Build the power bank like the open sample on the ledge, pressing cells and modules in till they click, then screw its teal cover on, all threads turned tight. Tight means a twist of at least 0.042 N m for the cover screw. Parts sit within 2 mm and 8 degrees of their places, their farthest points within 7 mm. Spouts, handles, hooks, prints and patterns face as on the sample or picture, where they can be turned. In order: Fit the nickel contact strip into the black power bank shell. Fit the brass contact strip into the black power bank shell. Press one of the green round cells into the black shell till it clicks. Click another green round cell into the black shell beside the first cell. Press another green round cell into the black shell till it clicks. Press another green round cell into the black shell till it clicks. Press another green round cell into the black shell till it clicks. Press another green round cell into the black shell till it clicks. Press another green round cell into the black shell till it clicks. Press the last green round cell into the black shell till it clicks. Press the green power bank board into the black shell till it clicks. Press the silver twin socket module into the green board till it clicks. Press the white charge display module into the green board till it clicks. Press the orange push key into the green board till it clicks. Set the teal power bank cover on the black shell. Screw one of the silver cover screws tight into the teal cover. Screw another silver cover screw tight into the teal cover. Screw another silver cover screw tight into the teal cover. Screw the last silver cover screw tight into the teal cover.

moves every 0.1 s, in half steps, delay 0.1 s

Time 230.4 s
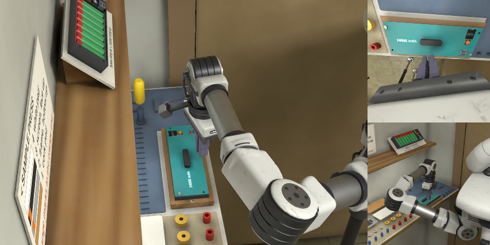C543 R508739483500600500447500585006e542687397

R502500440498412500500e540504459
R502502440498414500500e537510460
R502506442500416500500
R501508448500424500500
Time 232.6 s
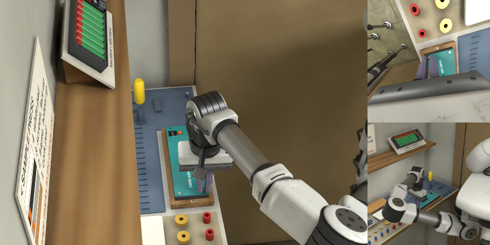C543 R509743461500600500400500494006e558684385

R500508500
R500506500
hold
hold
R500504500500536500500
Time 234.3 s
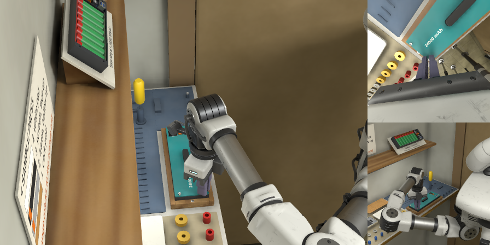C543 R509745461500600500563500577006e552700383

R500502500500624500500e500502500
R500502500500622500500e500500500
R500502500500622500500
R500502500500622500500e500500500
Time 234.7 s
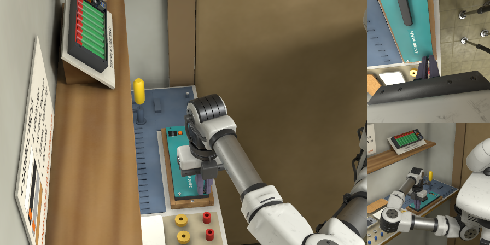C543 R509745461500600500600500500006e552700383

R500502500498624500500e498500502
R500502500498624500500e498500502
R500502500500624500500e500500500
R500502500500622500500e498508500
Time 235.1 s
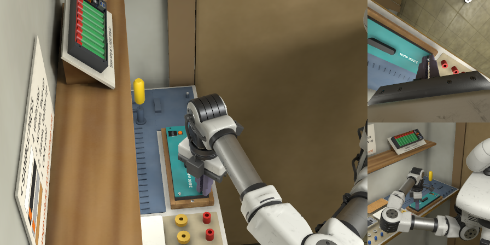C543 R509745461500600499563499423006e552700383

R500502500500622500500e502496500
R500502500500624500500
R500502500500622500500e502492502
R500502500500612500500e502494500
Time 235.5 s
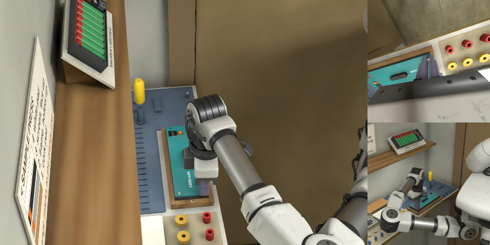C543 R509745461500600500480500402006e552701383

R500502500500594500510
R500502500500556500506
hold
hold
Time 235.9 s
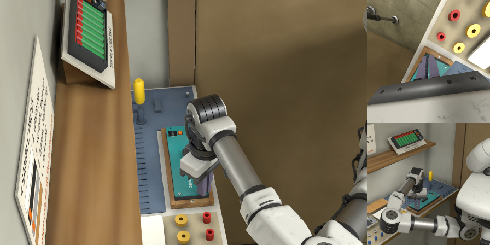C543 R509745461500600500432500427006e552702383

R500502500500500500500
hold
R500500500500494500500
R500500500500462500500
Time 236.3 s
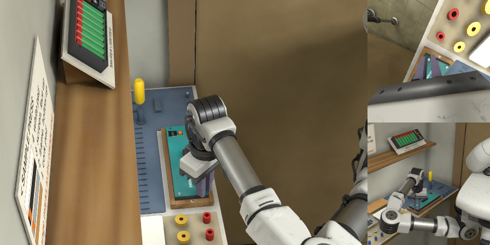C543 R509745461500600500433500426012e552702383

R500498500500426500500
R500498500500398500500
R498500500500384500500
R500500500500378500500e517448506
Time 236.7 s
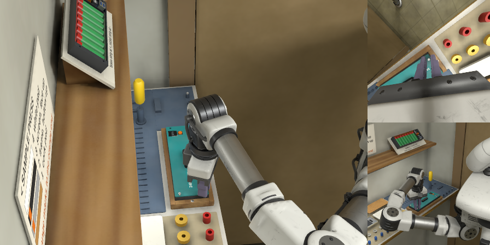C543 R509745461500600500492500400012e554696383

R500500500500376500500
R500500500500374500500e514464504
R500500500502374500500e506486503
R500500500502376500500e498506500
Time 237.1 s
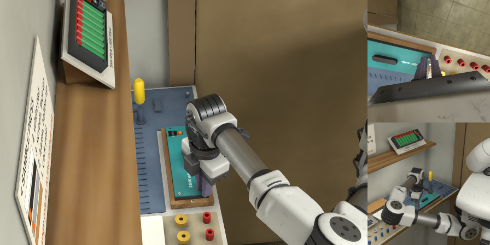C543 R509745461500600500573499432012e557688384

R500500500500376500500e500500500
R500500500500376500500e498504500
R500500500500374500500e502494500
R500500500500374500500e500502498
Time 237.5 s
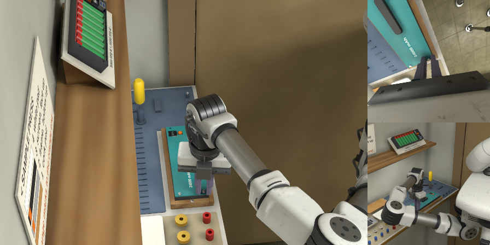C543 R509745461500600500599500514012e556688384

R500500500500376500500e502496500
R500500500500376500500e498508498
R500500500500374500500e502496500
R500500500500374500500e498504500
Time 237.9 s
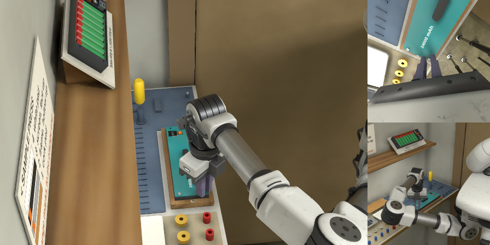C543 R509745461501600500550500586012e556688384

R500500500500376500500e504492501
R500500500500376500500e500500500
R500500500500376500500e500500500
R500500502500376500500e496508499
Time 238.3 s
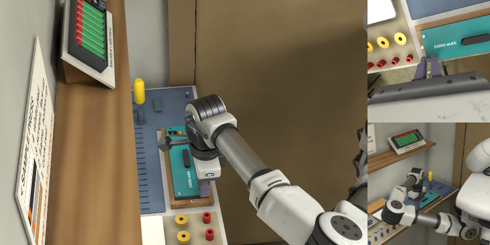C543 R509745461501600500464500593012e557688384

R500500500500374500500e500498502
R500500500500374500500e500500500
R500500500500378500488e506484503
R500500500500388500500
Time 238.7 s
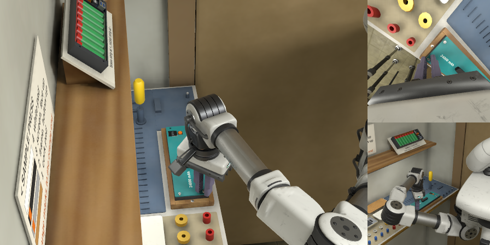C543 R509745461501600500405501531012e557687385

R500500500500404500500
R500500500500442500500
R500500500500478500500
hold
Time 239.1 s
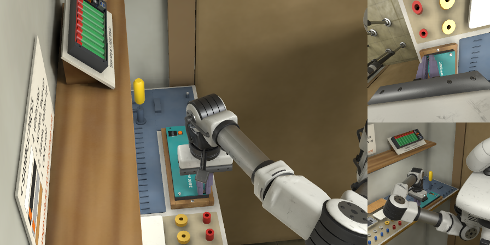C543 R509745461500600500401500486005e559681386

hold
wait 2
R500500500500538500500e493522493
R500500500500578500500
R500500500500604500500
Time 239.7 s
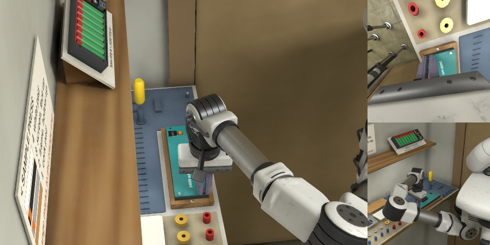C543 R509745461500600500401501512005e558685385

R500500500500616500500e481550491
R500500500500624500500
R500500500500624500500
R500500500500624500500
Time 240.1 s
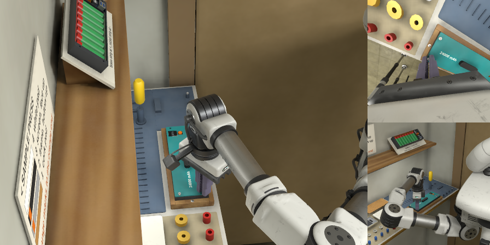C543 R509745461501600499444501583005e554695384

R500500500500624500500e484548496
R500500500500626500500e492522499
R500500500500626500500e498508500
R500500500500624500500e500500500
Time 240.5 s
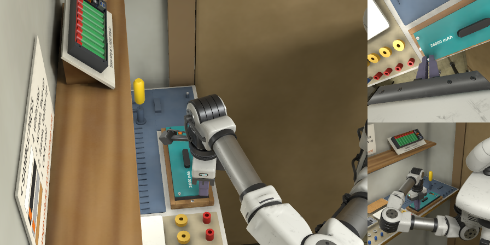C543 R509745461500600499530500595005e552700383

R500500500500624500500e500500500
R500500500500624500500e498506500
R500500500500626500500e502496500
R500500500500626500500
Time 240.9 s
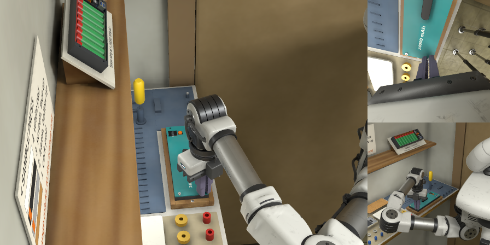C543 R509745461500600500593500536005e552701383

R500500500500624500500e502494500
R500500502500624500500e498498504
R500500500500624500500e502494500
R500500500500626500500e500502500
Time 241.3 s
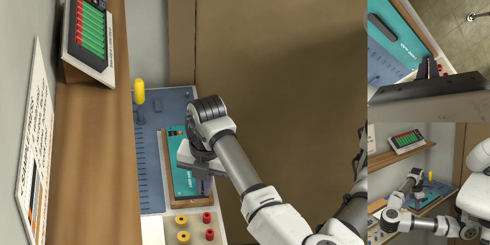C543 R509745461500600500586500450005e552701383

R500500500500626500500e498502502
R500500500498624500500e498496504
R500500500498624500500e496506501
R500500500500626500500e502494500
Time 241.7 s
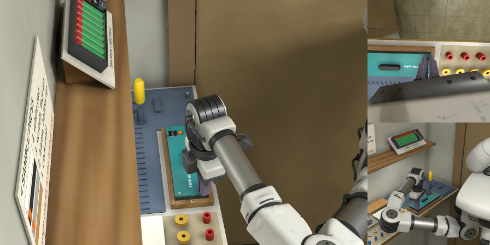C543 R509745461500600499515499401005e552701383

R500500500500624500500
R500500500500612500500
R500500500500594500510
R500500500500558500507
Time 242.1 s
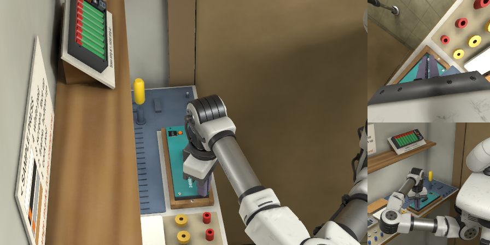C543 R509745461500600500439500421005e551704383

hold
hold
hold
hold
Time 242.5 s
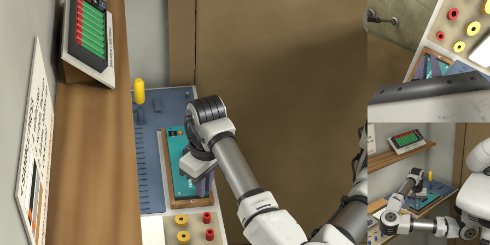C543 R509745461500600500432500427012e551705383

R500500500500494500500
R500500500500462500500e506480501
R500500500500426500500
R500500500500398500500
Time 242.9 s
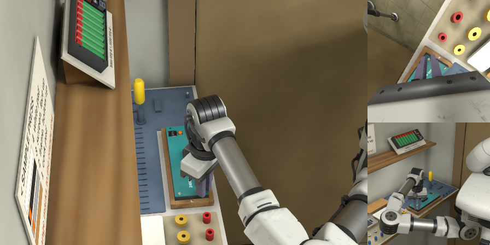C543 R509745461500600500453500412012e552702383

R500500500500384500500
R500500500500378500500
R500500500500376500500
R500500500502374500500
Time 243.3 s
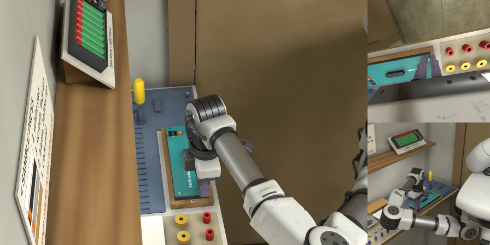C543 R509745461500600499536499407012e554693384

R500500500500374500500
R500498500500376500500e508478503
R500498500500376500500e504494499
R500500500502376500500e501506496
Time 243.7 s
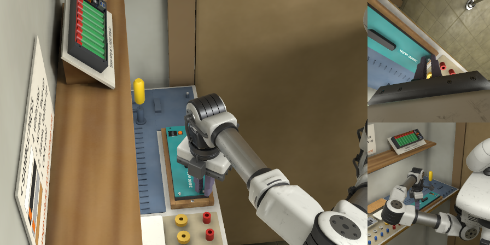C543 R509745461500600499595499470012e556688385

R500500498500374500500e498508498
R500500500500374500500e500502500
R500502500500376500500e500502500
R500500500500376500500e502496500
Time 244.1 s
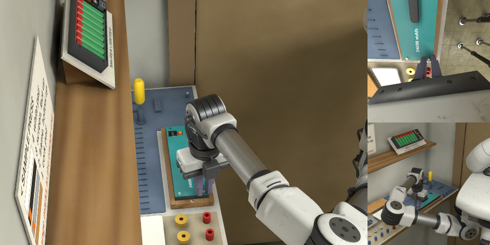C543 R509745461501600500583500556012e556689384

R500500500500376500500e500500500
R500500500500374500500e502496500
R500500500500374500500e500500500
R500500500500376500500e502496500
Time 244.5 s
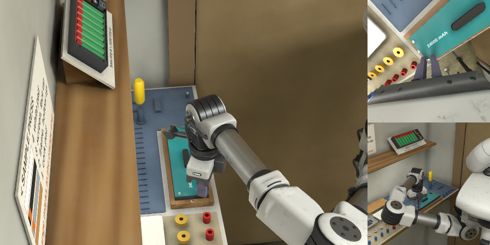C543 R509745461501600500508500600012e557688384

R500500500500376500500e496508499
R500500500500376500500e500496502
R500500500500374500500e498504500
R500500500500374500500e502494502
